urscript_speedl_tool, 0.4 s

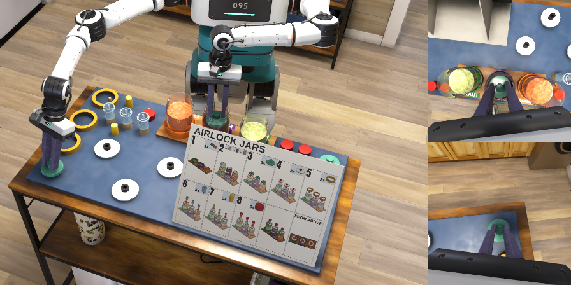R -450 1264 1084, -18 95 -26, -83 0 56, 22. L 54 1175 1232, -2 98 -17, -100 0 8, 29. Base. Camera 1318, 3 73 68, 100 -4 0

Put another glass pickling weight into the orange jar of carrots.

speedl(in_tool([-0.055, -0.062, -0.180, 0.05, -0.01, -0.14]), a=5) # right
rq_move(231) # right
speedl(in_tool([0.035, -0.070, -0.124, 0.00, -0.03, 0.00]), a=5) # left
rq_move(178) # left
set_base([0.000, 0.000, 0.000])
